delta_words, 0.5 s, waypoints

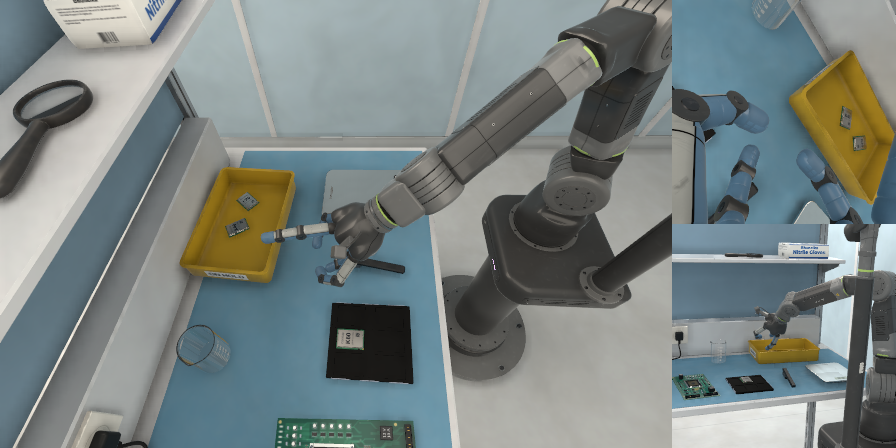R -74 532 289, -73 68 -11, -15 0 99, 38, tips 0 -27 132, 115 0 129, 0 27 132, -47 0 156. Camera 1582, -6 82 57, 100 7 0

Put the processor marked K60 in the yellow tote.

R right 46 down 18 near 38 cw 4t500500500i500500500m500500500r528500495
